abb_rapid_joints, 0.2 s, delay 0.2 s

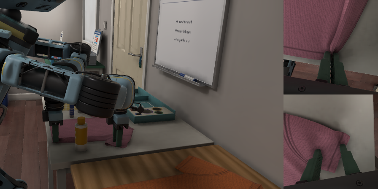R joints 106 39 -95 105 78 -80 67, 479 -169 795, -1 1 -100, 0 -100 -1, 35. L joints 113 -8 -108 112 -102 75 -58, 255 -89 794, 0 -1 -100, -1 -100 1, 4. Torso joints 391. Base. Camera 188 -1066 1248, 38 89 -26, 93 -37 7
T_ROB_R: MoveAbsJ [106.0,38.8,-95.2,104.7,78.0,-80.0,67.3], vmax, fine, tool0;
T_ROB_R: g_MoveTo 35.0;
T_ROB_L: MoveAbsJ [113.0,-7.9,-108.3,112.3,-101.8,75.2,-57.9], vmax, fine, tool0;
T_ROB_L: g_MoveTo 3.7;
Set_torso [391.1];
Set_base [0.0,0.0,0.0];

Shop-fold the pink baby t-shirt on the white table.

T_ROB_R: MoveAbsJ [105.7,38.2,-95.3,104.3,77.6,-79.9,67.6], vmax, fine, tool0;
T_ROB_R: g_MoveTo 27.2;
T_ROB_L: MoveAbsJ [112.8,-7.8,-108.7,112.2,-102.0,75.0,-57.9], vmax, fine, tool0;
T_ROB_L: g_MoveTo 3.0;
